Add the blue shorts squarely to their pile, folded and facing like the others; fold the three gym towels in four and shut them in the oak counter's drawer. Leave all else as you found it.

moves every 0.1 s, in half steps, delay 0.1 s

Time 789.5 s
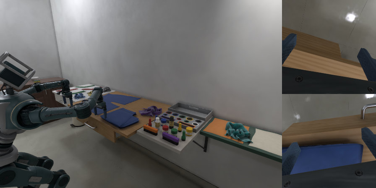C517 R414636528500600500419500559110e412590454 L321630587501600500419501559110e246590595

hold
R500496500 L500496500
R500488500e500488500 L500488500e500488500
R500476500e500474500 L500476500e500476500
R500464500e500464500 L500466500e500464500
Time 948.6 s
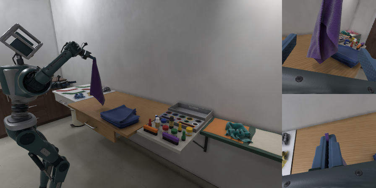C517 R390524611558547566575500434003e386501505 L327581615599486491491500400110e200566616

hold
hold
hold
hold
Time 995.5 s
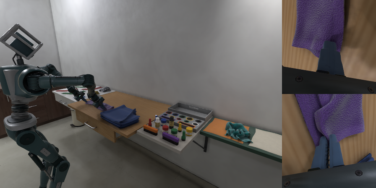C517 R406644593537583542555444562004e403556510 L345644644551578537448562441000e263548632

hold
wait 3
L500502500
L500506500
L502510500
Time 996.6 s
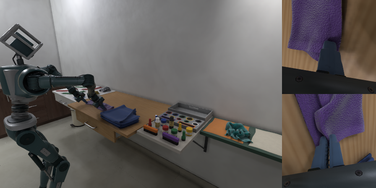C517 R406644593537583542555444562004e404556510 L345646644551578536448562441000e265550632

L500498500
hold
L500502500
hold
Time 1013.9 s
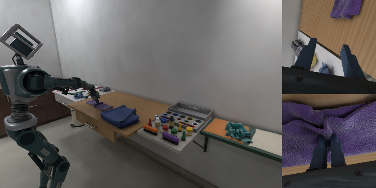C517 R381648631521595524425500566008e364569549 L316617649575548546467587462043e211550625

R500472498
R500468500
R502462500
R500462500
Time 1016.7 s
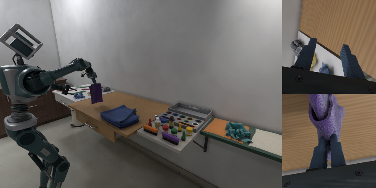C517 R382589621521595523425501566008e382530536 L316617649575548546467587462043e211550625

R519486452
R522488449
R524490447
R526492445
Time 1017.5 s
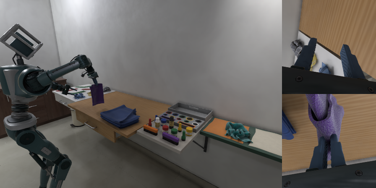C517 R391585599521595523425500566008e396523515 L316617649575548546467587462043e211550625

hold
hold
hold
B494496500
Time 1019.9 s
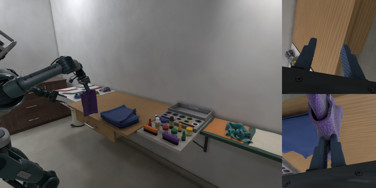C517 R393585536520595523425501566008e398523454 L317617586574548546468587462043e211550564

B483464500
B483465500
B484467500
B485470500
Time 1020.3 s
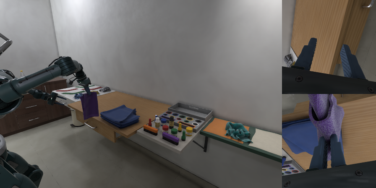C517 R400585520520595523425500566008e404523438 L324617570574548546468587462043e218550548

B487473500
B489477501
B492482501
B494487500
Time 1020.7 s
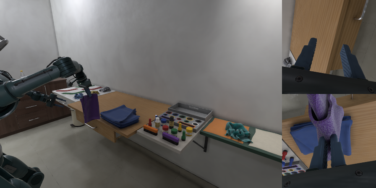C517 R404585509520595523424500565008e409523426 L328617559574548547468587462043e223550535

B496492500
hold
hold
hold
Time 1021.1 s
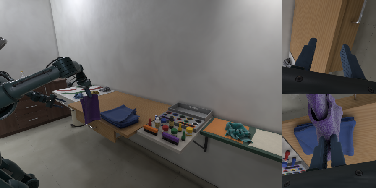C517 R406585506520595523424500565008e411523422 L329617556574548547468587462043e225550531

hold
hold
L516518490502498500500
L531536480504496503500
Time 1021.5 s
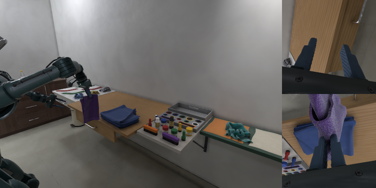C517 R405585506520595523424501565008e411523422 L330617556574548547468587462043e225550531

L538542477504494503500
L536538477504494501500
L533538479504494501500
L533538483504494503500
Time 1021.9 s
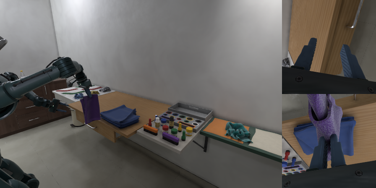C517 R405585506520595523424501566008e411523422 L338626551572547551468587463043e237554537

L533540483504496503500
L533538483504496503500
L531534484504494503500
L531534484504494503500
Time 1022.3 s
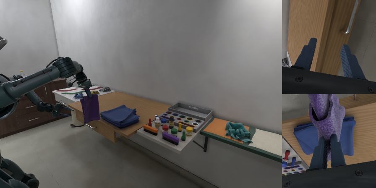C517 R405585506520595523424501565008e411523422 L345634547569547555468588464043e251561539

L528534486504494501500
L528534490502496500500
L525534492502496502500
L525532492502496502500
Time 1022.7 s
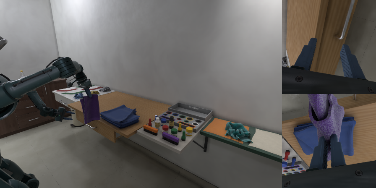C517 R405585506520595523424501565008e411523422 L351642544566547559469588465043e262567539

L525530492502496502500
L527530496502496502500
L527530496502496502500
L527530498502496500500
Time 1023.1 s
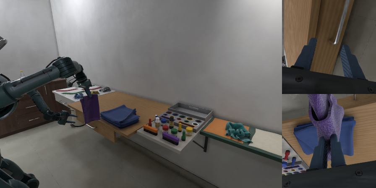C517 R405585506520595523424501565008e411523422 L357649543563547561469588465043e270573537

L526530500502496500500
L526526502502496502500
L526526504502496502500
L523526505502496502500
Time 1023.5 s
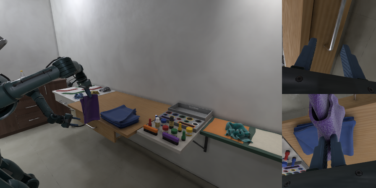C517 R405585506520595523424501565008e411523422 L362654543561547564469588465043e278579534

L523526505
L521522507502498502500
L514514504
L504504501500498500500
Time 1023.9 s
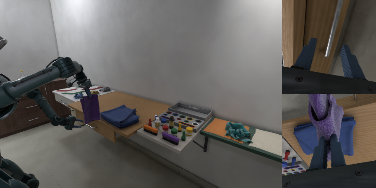C517 R405585506520595523424501565008e411523422 L367660544559547566468588465043e284583530

L500500500
hold
hold
hold
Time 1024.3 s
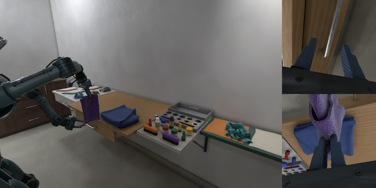C517 R405585506520595523424501565008e411523422 L368661544558547566469588465043e285583530

hold
hold
hold
hold
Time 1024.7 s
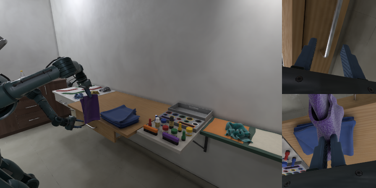C517 R405585506520595523424501565008e411523422 L368661544559547566469588465043e285583530

hold
hold
hold
hold
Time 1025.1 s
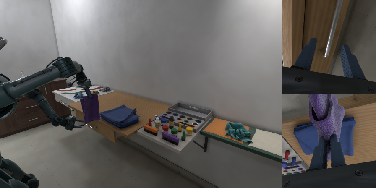C517 R405585506520595523424501565008e411523422 L368661544559547566469588465043e284583530

hold
hold
hold
hold
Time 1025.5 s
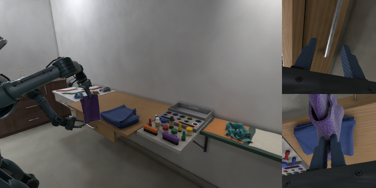C517 R405585506520595523424501565008e411523422 L368661544559547566469588465043e284583530

hold
hold
hold
L508510511500500500497
L515520520500500500495
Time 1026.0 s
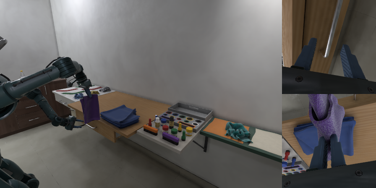C517 R405585506520595523424501565008e411523422 L368661545559547566469588465043e284583530

L519524525
L519522523500500500496
L517520523
L517518521
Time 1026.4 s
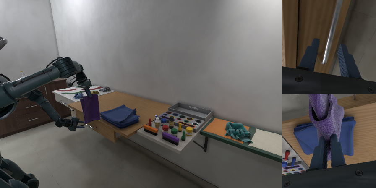C517 R405585506520595523424501565008e411523422 L371665549558547566469588465034e288586527

L515516518
L515514518500502500497
L515512518
L515512518
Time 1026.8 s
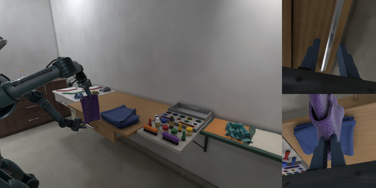C517 R405585506520595523424501565008e411523422 L375669554559547566469588465031e291589524

L516510516
L512508514
L507504507
hold
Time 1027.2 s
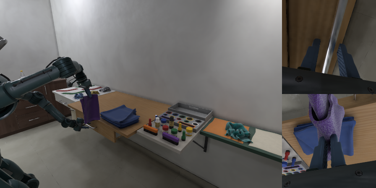C517 R405585506520595523424501565008e411523422 L378671557559547566469588465031e294591522

hold
L500500500500500500468
hold
hold
hold
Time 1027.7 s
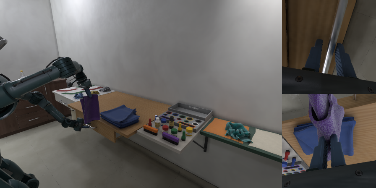C517 R405585506520595523424501565008e411523422 L378671558559547566469588465019e294591521

hold
hold
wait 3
L498496498
L497496495
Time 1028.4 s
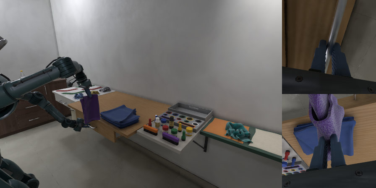C517 R405585507520595523424501565008e411523422 L378672557559547566469588464011e294591521

L493498493
L490498488
L488498486
L485498482
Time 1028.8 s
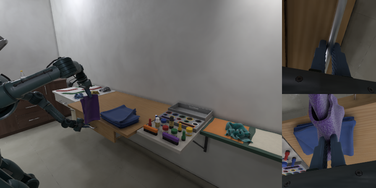C517 R406586507520595523424501566008e411523422 L378672557559547566470588464011e293591522

L481498477
L477498474
L476498472
L476498472
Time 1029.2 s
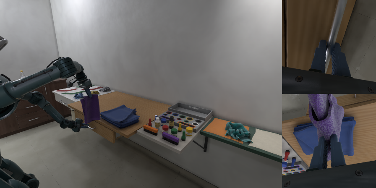C517 R406586507520595523424501565008e411523422 L376672555559547566470588464011e292591522

L477498474
L481498479
L479498479
L476498474
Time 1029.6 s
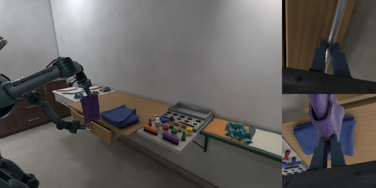C517 R405586507520595523424501565008e411523422 L371672550559547566470588464011e289591524

L474498472
L474498472
L474498472
L474498470
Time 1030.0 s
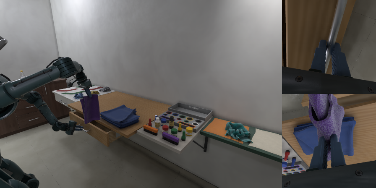C517 R406586507520595523424501565008e411523422 L366672544559547566470588464011e286591525

L472498470
L472498468
L472498470
L472498470
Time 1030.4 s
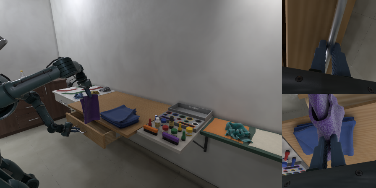C517 R406586507520595523424501565008e411523422 L361672538559547566470588464011e282591526

L472498470
L472498470
L474498470
L474498472
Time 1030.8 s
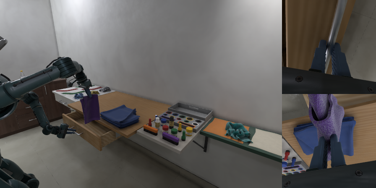C517 R406586507520595523424501565008e411523422 L355672531559547566470588464011e279592526

L476498472
L477498474
L477498474
L479498477
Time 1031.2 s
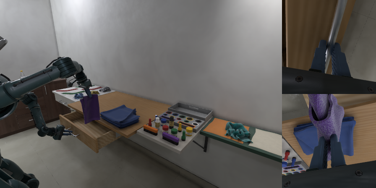C517 R405586507520595523424501565008e411523422 L350672526559547566470588464011e277594526

L483498479
L484498484
L484498484
L486498484
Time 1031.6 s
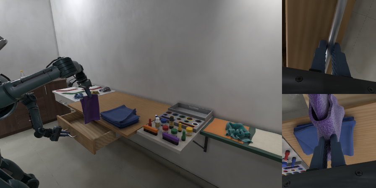C517 R406586507520595523424501565008e411523422 L347672522559547566470588464011e275595526

L488498486
L488498486
L490498488
L491498491
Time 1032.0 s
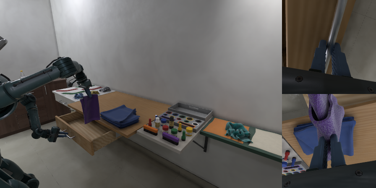C517 R406586507520595523424501565008e411523422 L344672519559547566470588464011e274596525

hold
hold
hold
L498498498502500502510
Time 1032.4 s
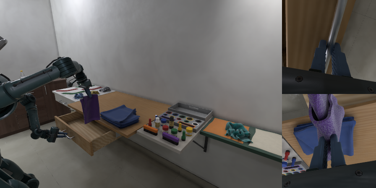C517 R405586507520595523424501565008e411523422 L344672519559547566470588464011e274596525

L498498498502500502508
hold
hold
L502500500500502500520
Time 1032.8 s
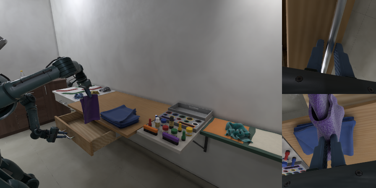C517 R405585506520595523424501565008e411523422 L343671518559547566469588465019e274596525

hold
hold
hold
hold
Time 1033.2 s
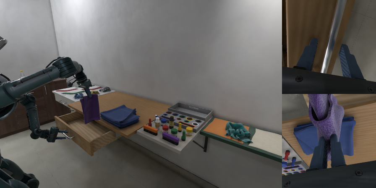C517 R405585506520595523424501565008e411523422 L344671518559547566469588465039e274596525

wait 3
L496498499
L492496497
L487494492
L482490487
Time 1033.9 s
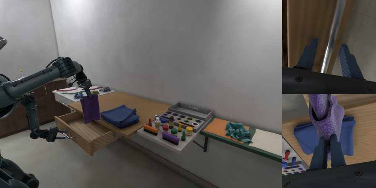C517 R405585506520595523424501565008e411523422 L343671518559547566469588465039e273596525

L478488487
L475486488
L475486494
L474484500498502500500
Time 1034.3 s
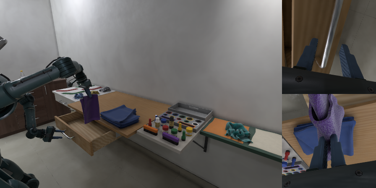C517 R405585506520595523424501565008e411523422 L338668515559547566469588465039e271595526

L469482506498506500500
L460480510498508498500e443478516
L453478515496506497500e420482510
L450476521496506497500e410476507
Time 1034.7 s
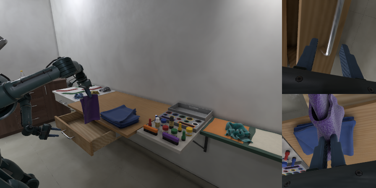C517 R406585506520595523424500565008e411523422 L330664517562547562468588465039e263591529

L450474523498508498500e420466508
L448472525498508498500e419460504
L452470525498506498500e419460498
L456468526498506498500e424456495
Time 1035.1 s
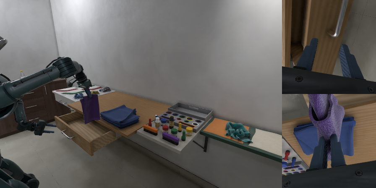C517 R405586506520595523424500565008e411523422 L319658522566547558468588465039e244584531

L462468523498506498500e429458490
L470466526498506498500e433458486
L474464528498506498500
L479458533499506496500
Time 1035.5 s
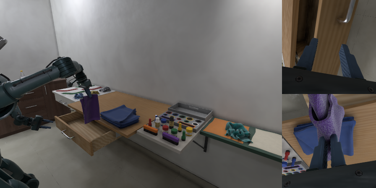C517 R405585506520595523424501565008e411523422 L311651528569547555467588466039e228575529

L483456536497506495500
L486454540
L490452543498504498500
L493450547498506498500
